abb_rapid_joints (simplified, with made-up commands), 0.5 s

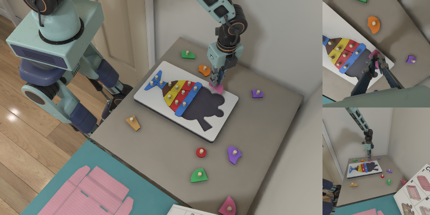R joints 4 50 18 91 -20 42 71, 571 80 832, 1 1 -100, 74 67 1, 10. Torso joints 368. Base. Camera 563 -558 1634, -16 49 -86, 95 31 0
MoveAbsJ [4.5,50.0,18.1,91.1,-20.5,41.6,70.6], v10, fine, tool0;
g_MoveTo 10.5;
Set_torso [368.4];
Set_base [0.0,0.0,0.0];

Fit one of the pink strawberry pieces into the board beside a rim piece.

MoveAbsJ [6.3,48.8,17.1,98.3,-21.6,36.1,68.7], v100, fine, tool0;
g_MoveTo 0.0;
Set_base [-0.1,0.1,0.0];
